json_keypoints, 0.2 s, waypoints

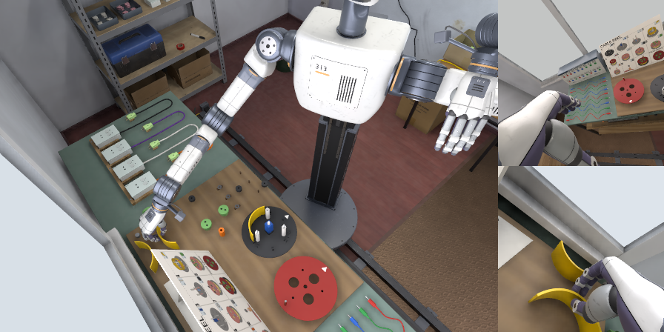R 650 -422 74, 0 0 -100, 91 -40 0, 8, tips 15 35 124, 24 58 126, 7 59 125, -10 40 66, -22 39 60. L 250 300 568, 0 0 -100, -100 0 0, 96, tips 15 12 123, 21 -106 124, 4 -106 125, -13 -107 122, -28 -104 102. Base. Camera 908 164 1177, -49 -32 -81, -46 89 -7
{"right": {"points": [650.2, -421.9, 194.4, 637.0, -416.4, 74.4, 663.0, -427.9, 74.4], "thumb": [15.2, 34.9, 124.3], "index": [23.6, 57.8, 125.8], "middle": [6.6, 58.9, 125.3], "ring": [-9.8, 39.8, 65.5], "little": [-21.7, 38.9, 59.9]}, "left": {"points": [249.9, 300.0, 688.5, 191.8, 299.9, 568.5, 307.8, 300.0, 568.5], "thumb": [15.1, 12.0, 123.1], "index": [21.1, -105.7, 124.2], "middle": [4.0, -106.2, 125.3], "ring": [-12.5, -106.9, 121.5], "little": [-28.1, -104.4, 102.2]}, "base": [0.0, 0.0, 0.000]}

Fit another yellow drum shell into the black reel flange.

{"right": {"points": [651.8, -421.0, 188.4, 642.6, -417.2, 68.4, 660.9, -425.3, 68.4], "thumb": [15.2, 38.8, 124.3], "index": [23.6, 51.3, 125.3], "middle": [6.6, 54.0, 125.4], "ring": [-9.8, 39.6, 65.3], "little": [-21.5, 38.9, 60.0]}, "left": {"points": [250.0, 300.0, 688.3, 192.0, 300.0, 568.3, 308.0, 300.0, 568.3]}, "base": [0.6, 0.1, 0.001]}
